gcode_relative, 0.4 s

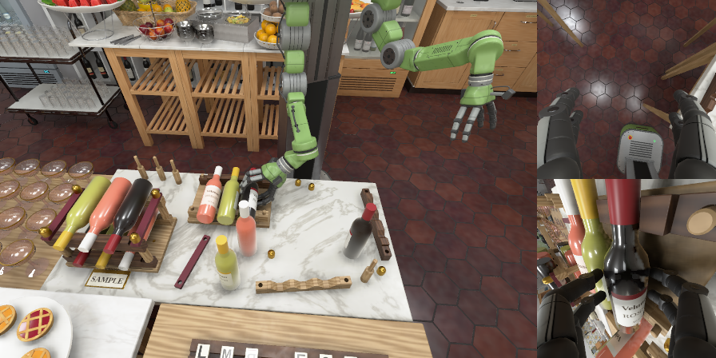R 375 -484 70, -6 -76 -65, 30 61 -73, 63, tips 18 -40 146, 18 39 146, -18 40 147, -18 -39 146. L 551 243 266, 40 4 -92, 13 -99 1, 126, tips 18 74 147, 18 -74 147, -18 -74 147, -18 74 147. Base. Camera 976 -662 809, -64 26 -73, 37 93 0

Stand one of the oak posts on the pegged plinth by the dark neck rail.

T1 G91 G1 X4.4 Y35.6 Z40.8 A1.8 B0.0 C0.1 S50.9
T1 M100 (thumb) 0.0 8.2 0.0
T1 M100 (index) 0.0 -8.6 0.0
T1 M100 (middle) 0.0 -7.9 0.0
T1 M100 (ring) 0.0 8.4 0.0
T2 G91 G1 X0.0 Y-0.3 Z0.1
